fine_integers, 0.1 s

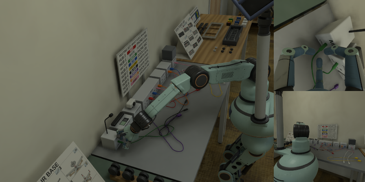R 595 490 856, 57 -3 -82, 39 -87 30, 26, tips 0 -20 132, 19 11 132, -18 10 132. Base. Camera -65 1486 1977, 40 -73 -55, -90 -42 -9
59507,49046,85593,27536,7099,8477,2598,0,-2042,13248,1915,1093,13242,-1778,1022,13240,0,0,0

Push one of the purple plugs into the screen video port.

57975,47795,86877,27525,7063,8021,2608,0,-2062,13251,1815,1093,13242,-1823,1066,13223,-4,-3,1
